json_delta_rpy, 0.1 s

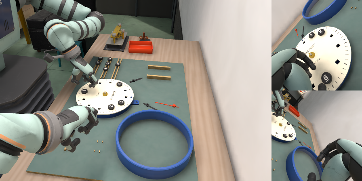R 490 -310 172, 15 27 -95, 45 84 31, 17, tips 14 18 90, 14 60 92, 5 37 62. L 368 9 58, -14 -3 -99, -99 4 14, 21, tips 14 -16 90, 14 -63 91, 5 -36 62. Base. Camera 622 -597 520, -8 79 -60, 99 12 3

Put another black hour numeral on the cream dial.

{"left": {"position": {"x": -1.0, "y": 10.9, "z": 5.4}, "rotation": {"roll": 0.1, "pitch": -0.9, "yaw": -6.7}}}
